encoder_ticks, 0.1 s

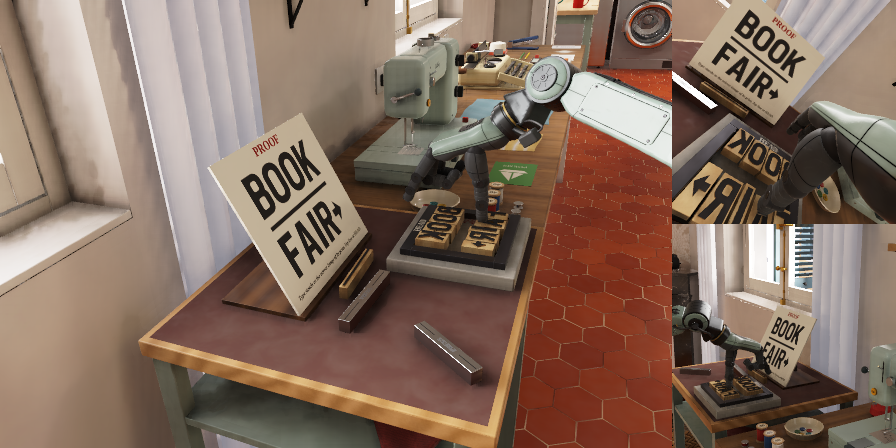R joints 46 -9 111 26 -64 -36, 459 -245 77, 16 -4 -99, 96 -22 16, 78, tips 20 -10 148, 20 123 149, 7 52 90, -13 48 79. Torso joints 740. Base. Camera 452 657 484, 20 -88 -44, -98 -19 -6
2571,1950,3313,2344,1323,1635,78,20,-10,148,20,123,149,7,52,90,-13,48,79,740,0,0,2048

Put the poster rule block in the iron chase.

2571,1950,3313,2344,1323,1635,82,20,-13,148,20,125,148,7,52,89,-13,49,79,740,0,0,2048
